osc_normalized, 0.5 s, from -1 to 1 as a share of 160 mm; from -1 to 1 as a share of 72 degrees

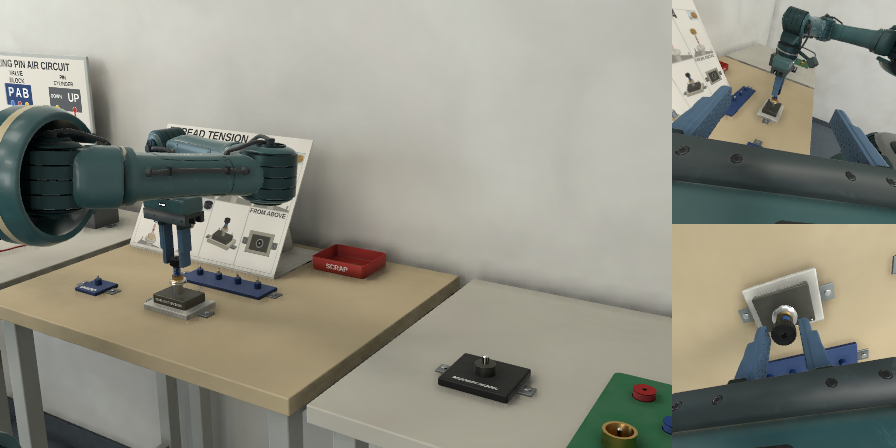R 436 -166 98, -1 -1 -100, 29 96 -1, 32. L 456 165 242, -3 -100 -7, -100 2 6, 110. Base. Camera -757 -913 574, 90 33 -29, 34 -94 -1

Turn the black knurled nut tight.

[0.000, 0.000, 0.000, 0.007, 0.005, 0.629, 0.41, 0.000, 0.000, 0.000, 0.000, 0.000, 0.000, -1.00, 0.000, 0.000, 0.000]
